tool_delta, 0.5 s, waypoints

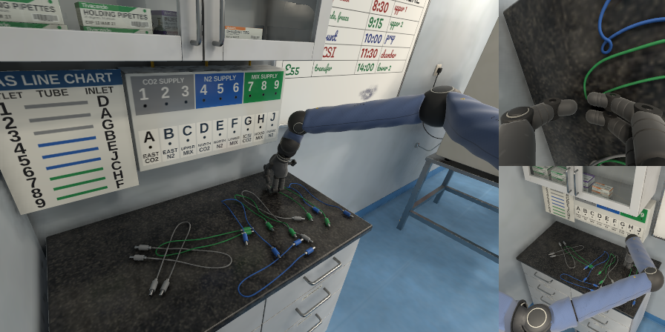R 132 628 998, -20 94 28, 33 34 -88, 14, tips 0 -19 159, 15 18 160, -15 17 160. Base. Camera 644, 3 47 88, 100 -7 0

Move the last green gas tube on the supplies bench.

R491539416499501503501t500500500i500500500m500500500 B500500500
